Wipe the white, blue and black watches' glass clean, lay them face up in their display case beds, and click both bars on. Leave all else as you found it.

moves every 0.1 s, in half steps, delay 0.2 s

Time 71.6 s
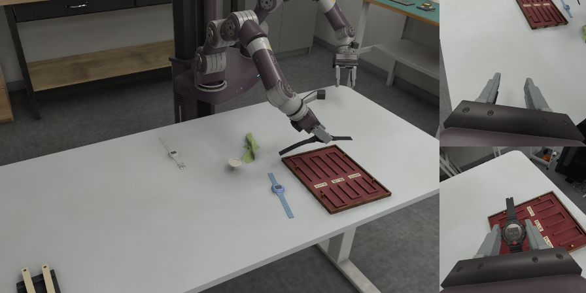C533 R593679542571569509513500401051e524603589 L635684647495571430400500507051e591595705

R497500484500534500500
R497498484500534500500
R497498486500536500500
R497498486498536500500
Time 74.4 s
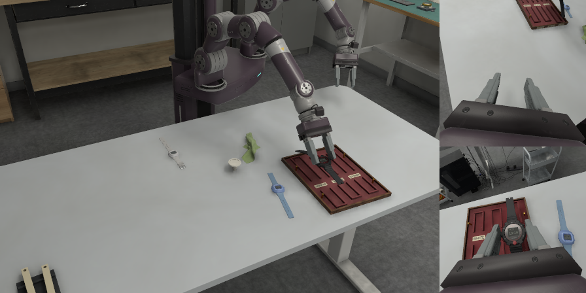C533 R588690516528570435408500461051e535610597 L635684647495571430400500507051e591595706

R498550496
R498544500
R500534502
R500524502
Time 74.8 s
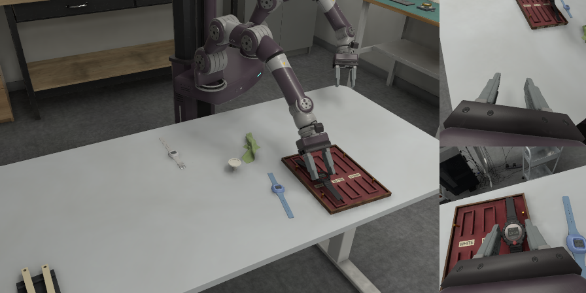C533 R588700514528570435408500461051e536617595 L635684647495571430400500507051e591595706

R498518502
R498508502
hold
hold
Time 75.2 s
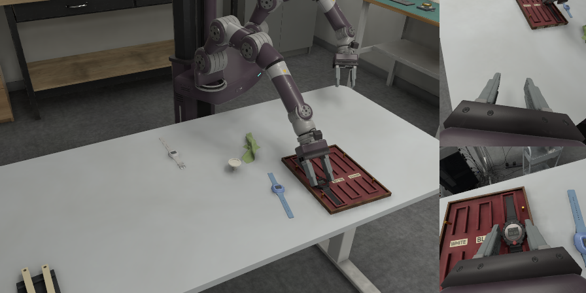C533 R589706514528570434408500461051e536623594 L635684647495571430400500507051e591595706

hold
hold
R498500502500500500507
hold
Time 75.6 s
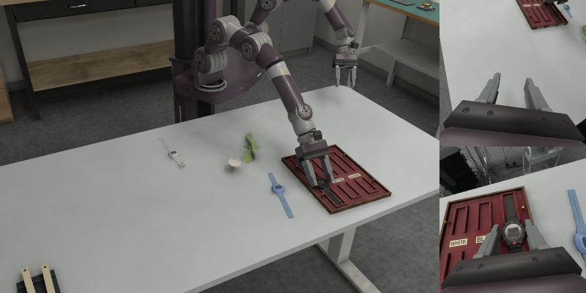C533 R589706514528570434408500461051e536623594 L635684647495571430400500507051e591595706

hold
hold
R500498502
hold
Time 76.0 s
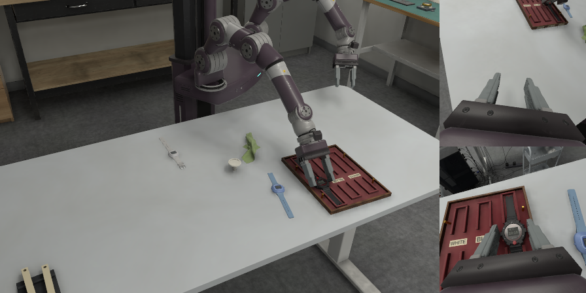C533 R589706514528570434408500461058e536623594 L635684647495571430400500507051e591595706

hold
hold
R498496502
R498480504
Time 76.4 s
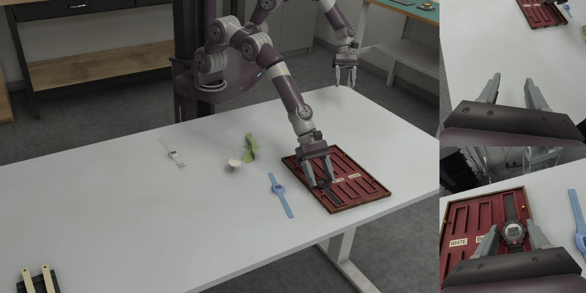C533 R589706514528570434408500461058e536623594 L635684647495571430400500507051e591595706

R496458506
R481438513500498502500
R465430520502496504500
R437452525506492506500
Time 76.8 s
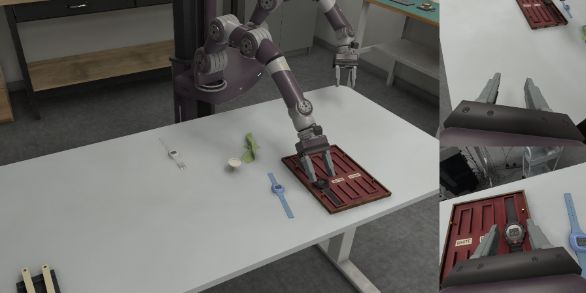C533 R588700515528570434408500460058e536620595 L635684647495571430400500507051e591595706

R409482525507488510500
R397500525509488513500
R394502527509488511500
R394502529508488508500
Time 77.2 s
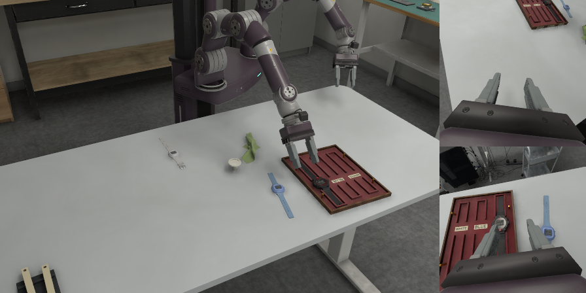C533 R572692520529574439411496454058e527606599 L635684647495571430400500507051e591595706

R392502532508490508500
R396502535508492506500
R396502537508494504500
R396502537506496502500
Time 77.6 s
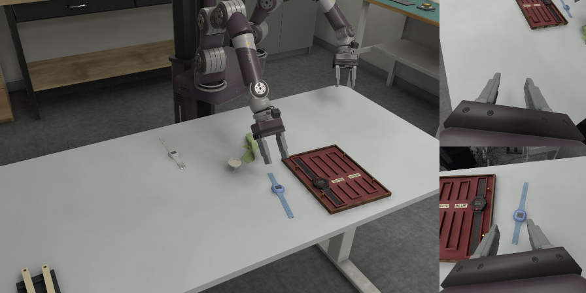C533 R550692526529579445416494446058e515598602 L635684647495571430400500507051e591595705

R396502539506496502500
R400502541
R398502541504500500500
R400502543504504498500e459488522
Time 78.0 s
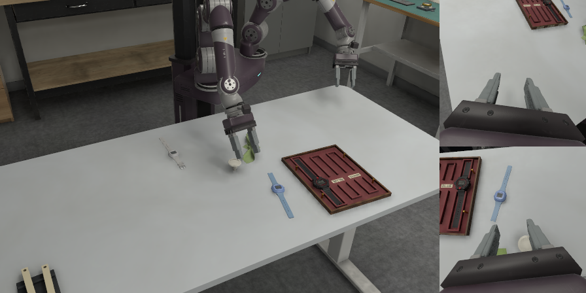C533 R528692534530581449418495443058e503594608 L635684647495571430400500507051e591595705

R402504545502506496500e461482514 Le502500500
R402504543500506496500e460482508 Le500502500
R400502545500508496500
R401502547498512496500
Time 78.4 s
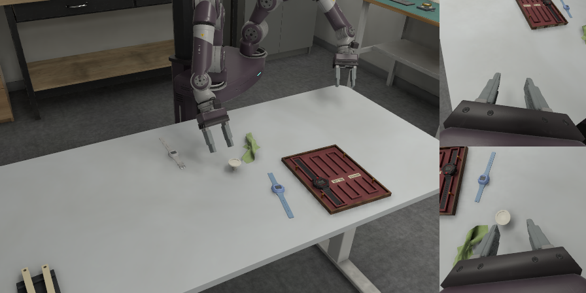C533 R506693543531581450416498445058e494591613 L635684647495571430400500507051e591595705

R401502547496514496500
R403500547492514494500
R403500547490516493500
R401500547490516495500
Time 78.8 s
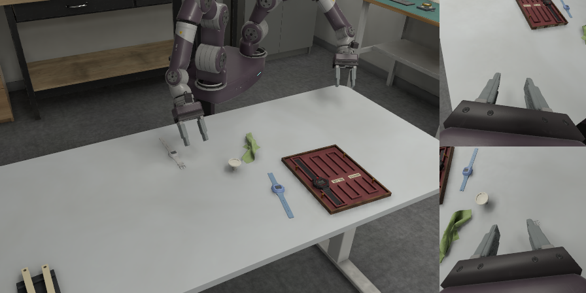C533 R485693553530578445412501452058e486590618 L635684647495571430400500507051e591595705

R404500545488516497500
R436500531490512497500
R475500513
hold
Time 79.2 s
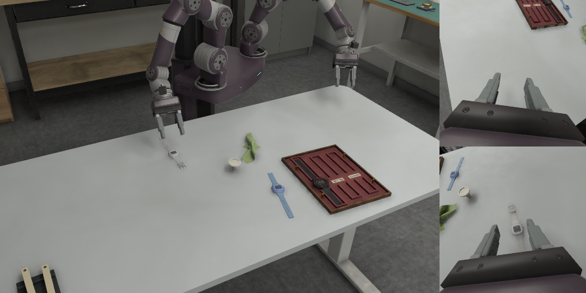C533 R465693562527571435407501463058e477592623 L635684647495571430400500507051e591595705

hold
R507528484502500502494
R516558471
R516564471
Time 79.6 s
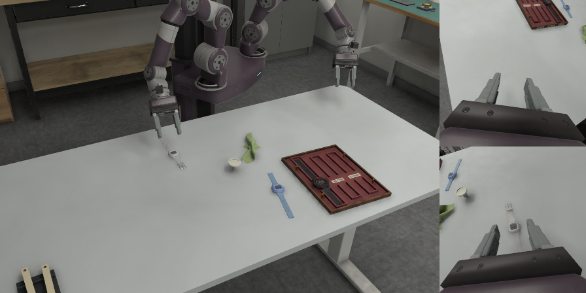C533 R464693562526570434407500464056e475593624 L635684647495571430400500507051e591595705

R511556479
R507540490
R502524498
R500510502
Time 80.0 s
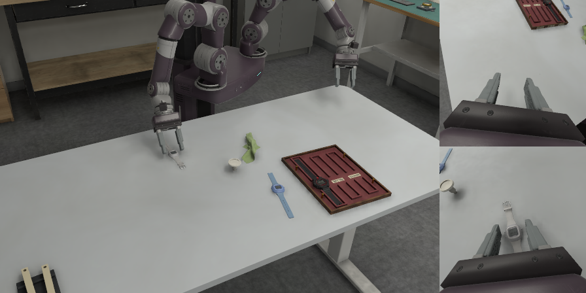C533 R467708556526571435407500463052e471603615 L635684647495571430400500507051e591595705

hold
hold
R500500500
R500494500
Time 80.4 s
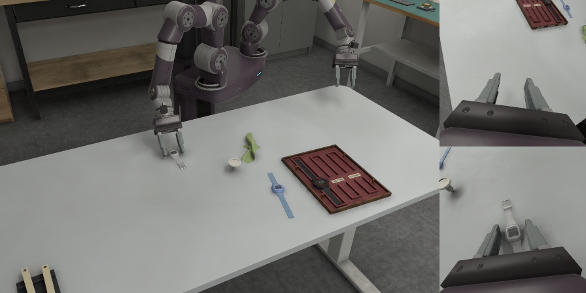C533 R467708556526571434407500463052e471604615 L635684647495571430400500507051e591595705

hold
R500496502
hold
hold
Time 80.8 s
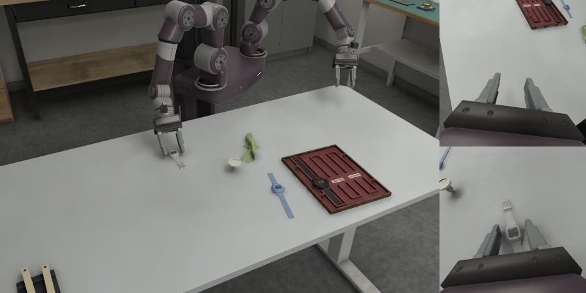C533 R467708556526571434407500464052e471603615 L635684647495571430400500507051e591595705

R500498502500500500497
hold
R500498500500500500497
hold
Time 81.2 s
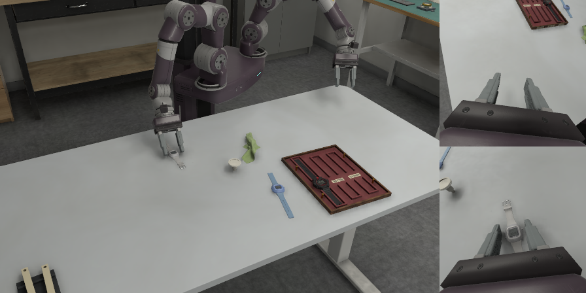C533 R467707556526571435407500464049e471603615 L635684647495571430400500507051e591595705

R500500502500500500497
hold
R498498502500500500497
hold
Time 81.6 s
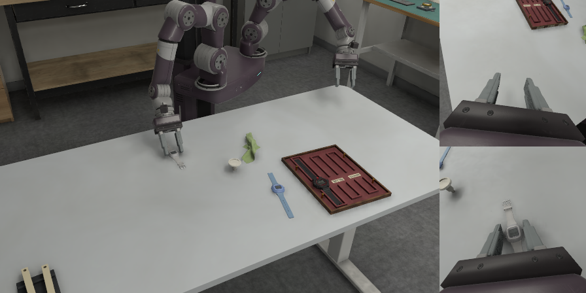C533 R467708556526571435407500463043e471603615 L635684647495571430400500507051e591595705

R500498500500500500497
hold
R500498502500500500497
hold
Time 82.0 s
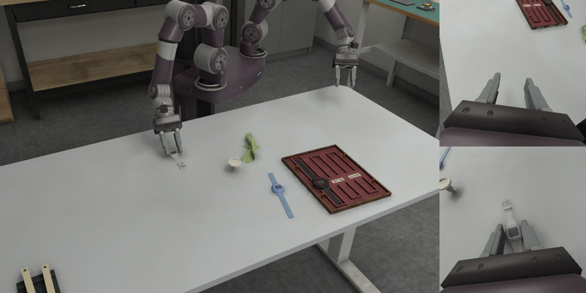C533 R467708556526571435407500463037e471603615 L635684647495571430400500507051e591595705

hold
hold
hold
R500474500
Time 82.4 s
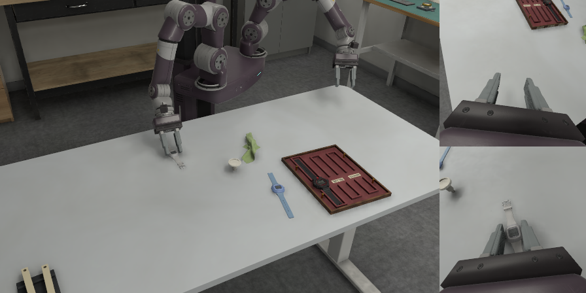C533 R467707556526571435407500463036e471603615 L635684647495571430400500507051e591595705

R500446500
R500420502e527440525 Le500502500
R502402502500500500500
R510396497
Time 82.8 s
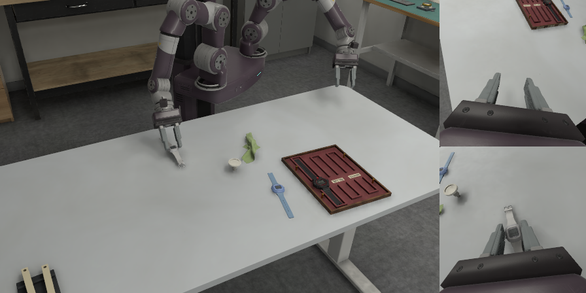C533 R467700556525571435407500464036e473599617 L635684647495571430400500507051e591595705

R524402491502498502500
R557436481506494504500
R586470472508490504500
R598490469506488504500
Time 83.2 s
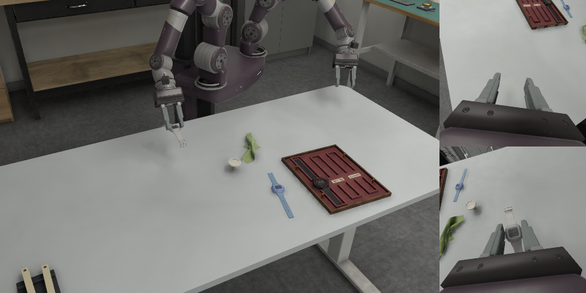C533 R471679555524573436407498463036e483585626 L635684647495571430400500507051e591596705

R604494467504486506500
R606496469504488506500
R606496471504488506500
R606496473502488504500
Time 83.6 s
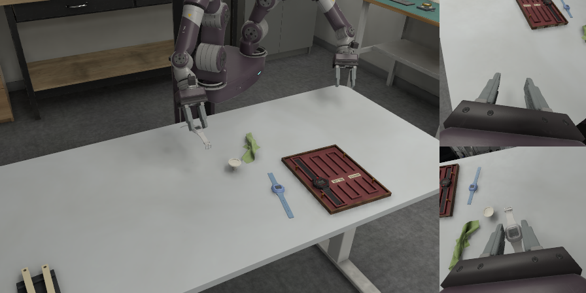C533 R492677548525577442411495455036e491582627 L635684647495571430400500507051e591596705

R603496475500490504500
R603494475498492504500
R607494478498494502500
R605494479498496502500
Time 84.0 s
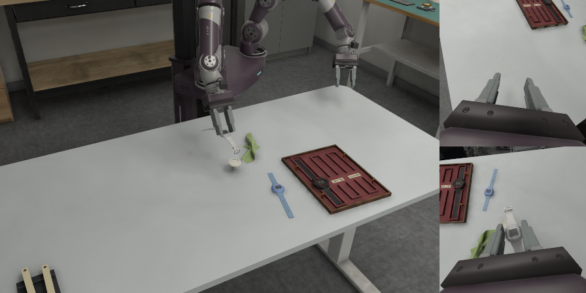C533 R515677542525579445414492449036e497581623 L635684647495571430400500507051e591596705

R607496480
R607496482498498500500
R605494483496500500500
R607494486496502498500e551516479
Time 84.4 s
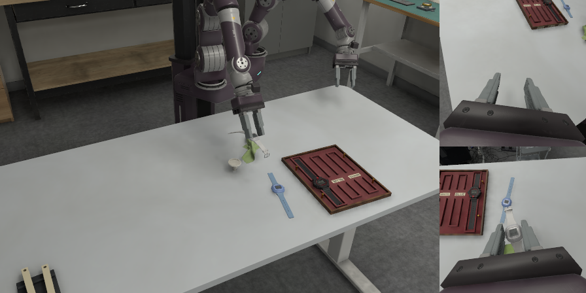C533 R538677537524580445416489448036e505582616 L635684647495571430400500507051e591596705

R609492488496504496500
R609494492496506496500
R609494492494508496500
R608496494494508494500
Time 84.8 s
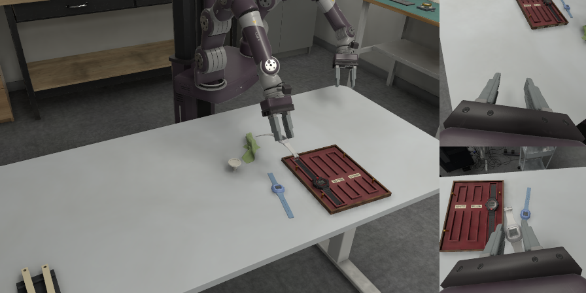C533 R564677533522578442414488451036e520586609 L635684647495571430400500507051e590596706

R608496496494510492500
R608496500495512490500
R608496502495512488500
R608496504497514486500
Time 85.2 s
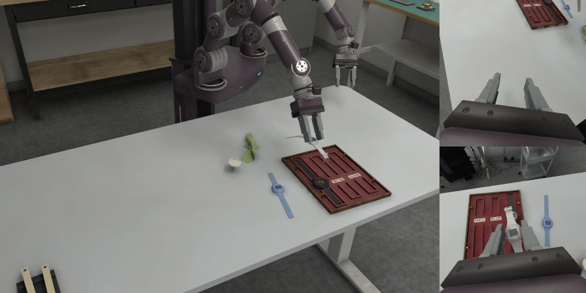C533 R585677532521575438410490458036e530591607 L635684647495571430400500507051e590596706

R604502505497514486500
R584530506497512488500
R558554505497508490500
R530540504
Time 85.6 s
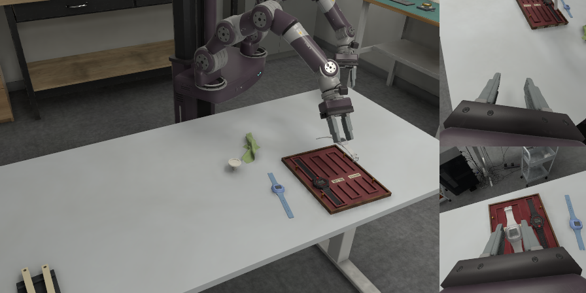C533 R607678533521572434405497468036e544600606 L635684647495571430400500507051e590596706

R510512503
hold
hold
hold
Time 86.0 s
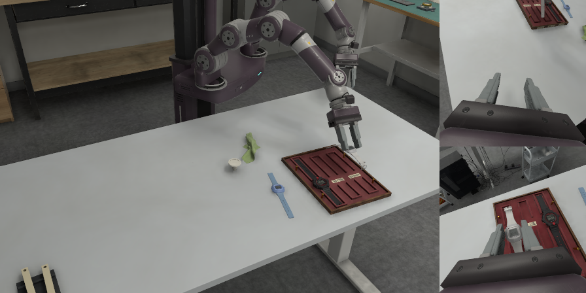C533 R613685533521571433405500470036e551608605 L635684647495571430400500507051e590596706

hold
hold
R519510473500502500500
R541526448
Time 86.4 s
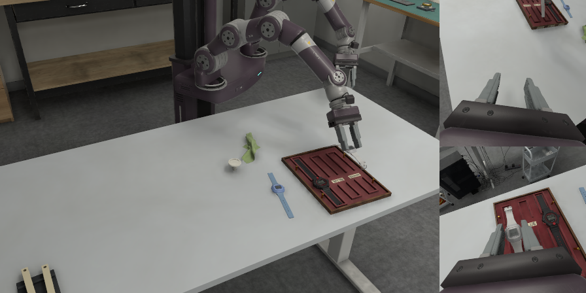C533 R613685533521571433405500470036e551609605 L635684647495571430400500507051e590596706

R536542454502502500500
R521548473
R509546490
R500542502
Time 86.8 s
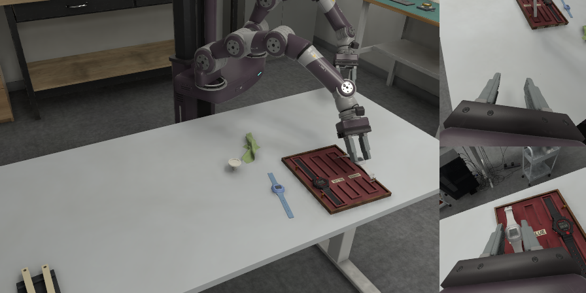C533 R620692524520572433404500472036e556620600 L635684647495571430400500507051e590596706

R495534510
R495522516
R493516516
R493516514
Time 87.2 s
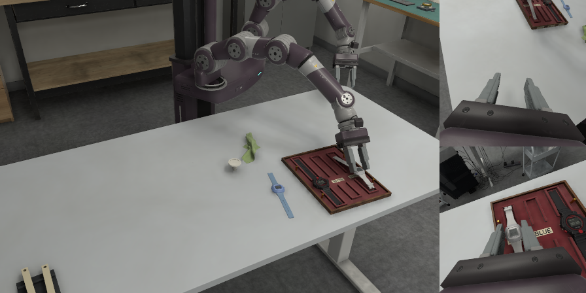C533 R620701525520571433404500471036e558627598 L635684647495571430400500507051e590596706

R496518508
R498516504
R498510502
hold
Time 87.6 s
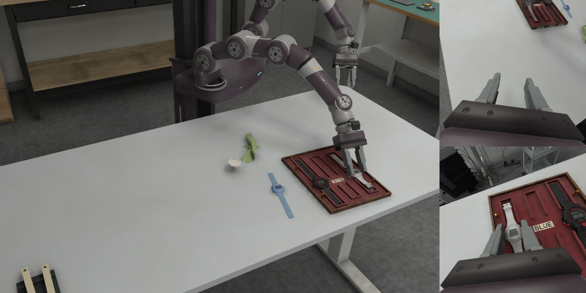C533 R619705527520571433404500471036e558627599 L635684647495571430400500507051e590596706

hold
hold
hold
hold
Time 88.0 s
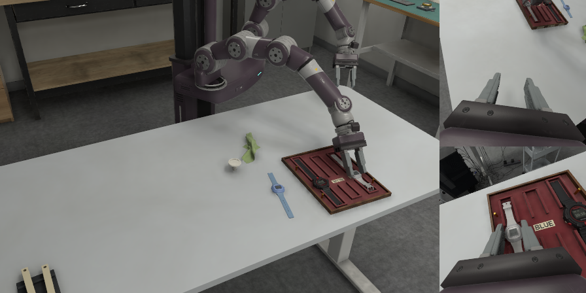C533 R619706527520571433404500471036e559628599 L635684647495571430400500507051e590596706

R496498502
hold
hold
hold
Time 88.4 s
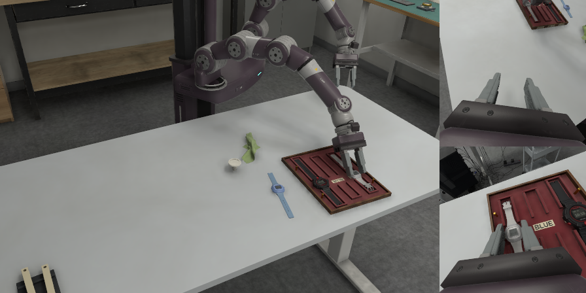C533 R619706527520571433404500471036e558628599 L635684647495571430400500507051e590596706

hold
hold
R498498500500500500510
hold
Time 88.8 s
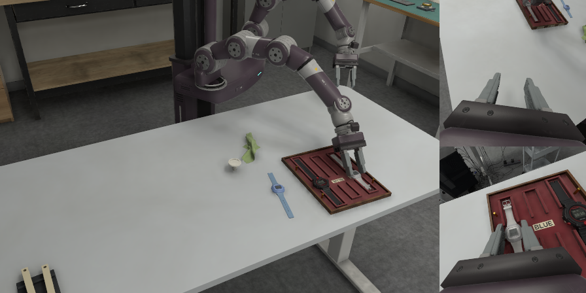C533 R619706527520571433404500471036e558628599 L635684647495571430400500507051e590596706

hold
hold
hold
hold
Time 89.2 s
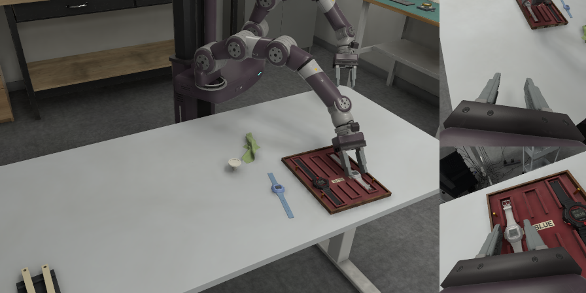C533 R619706527520571433404500471046e558628599 L635684647495571430400500507051e590596706

R498496502
R498478504
R496456508
R472446507500502500500
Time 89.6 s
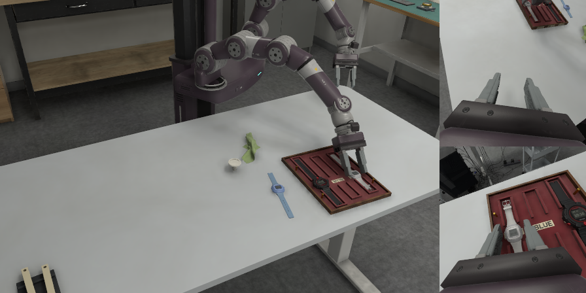C533 R619706527520571433404500471046e558628599 L635684647495571430400500507051e590596706

R438446505500504500500
R412462495498508500500
R397482485498510500500
R391496478500510500500
